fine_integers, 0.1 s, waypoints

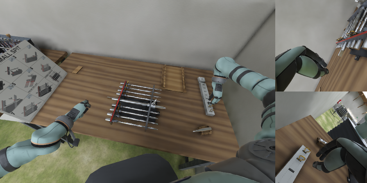R 348 -533 85, 0 3 -100, -87 49 2, 13, tips 13 27 104, 18 53 105, 4 52 105. L 437 137 137, 60 -16 -78, -57 61 -56, 3, tips 13 -32 105, 18 -47 105, 3 -47 105. Base. Camera 109 -21 614, 60 -17 -78, -25 -97 2
34802,-53334,8484,-15789,26999,477,1330,1253,2664,10426,1809,5267,10509,366,5242,10518,43683,13684,13706,-10625,23324,-5670,319,1283,-3155,10454,1752,-4725,10532,335,-4743,10501,0,0,0

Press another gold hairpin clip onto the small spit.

33947,-55798,8084,-16809,26578,56,1363,1257,2640,10430,1813,5287,10514,369,5269,10497,43672,13642,13671,-10563,23356,-5622,429,1301,-3149,10388,1748,-4801,10532,336,-4739,10588,-2,9,0
